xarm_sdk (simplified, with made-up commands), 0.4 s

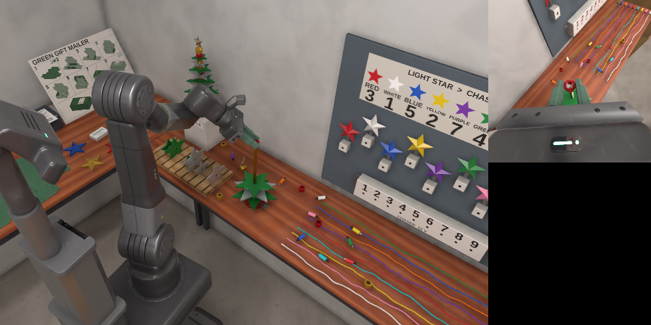R 494 -80 285, 37 -61 -70, -86 -52 0, 23. Base. Camera -365 -581 1112, 62 39 -68, 53 -85 0
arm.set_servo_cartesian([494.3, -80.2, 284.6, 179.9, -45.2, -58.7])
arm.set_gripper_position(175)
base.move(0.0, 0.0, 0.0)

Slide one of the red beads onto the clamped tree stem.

arm.set_servo_cartesian([493.7, -79.2, 262.4, 179.9, -45.2, -58.7])
arm.set_gripper_position(3)
base.move(0.1, 0.1, 0.0)
